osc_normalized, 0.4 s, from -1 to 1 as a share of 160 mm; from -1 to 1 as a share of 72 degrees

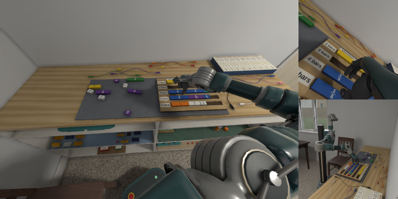R 390 -443 63, 5 -2 -100, 87 -48 5, 32, tips 15 23 125, 24 71 125, 6 71 125, -10 41 66, -22 39 59. Base. Head -32 52. Camera 114 -45 544, 52 -32 -79, -53 -85 0

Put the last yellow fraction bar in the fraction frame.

[0.453, 0.544, -0.001, -0.001, 0.002, 0.000, 0.33, 0.000, 0.000, 0.000, 0.000, 0.000, 0.000, 0.000, 0.000, 0.000, 0.000, 0.000, 0.000, 0.000, 0.000, 0.000, 0.000, 0.000, 0.000, 0.000, 0.000]
